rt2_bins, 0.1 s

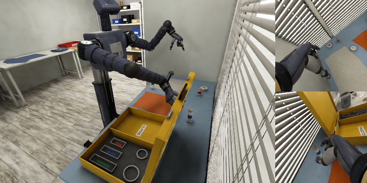R 643 -37 117, 86 7 -50, 8 -100 0, 29, tips 15 16 124, 15 77 125, 6 44 74, -10 40 66, -21 39 60. L 437 427 346, 0 0 -100, -100 0 0, 72, tips 15 12 123, 15 -106 124, 6 -44 75, -10 -40 66, -21 -39 60. Base. Camera 822 -791 622, -50 72 -48, 84 54 -7

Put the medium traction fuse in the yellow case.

0 130 126 126 128 128 128 177 128 128 128 128 128 128 128 128 128 128 128 128 128 128 128 128 128 128 128 128 128 65 128 128 128 128 128 128 128 128 128 128 128 128 128 128 128 128 128 128
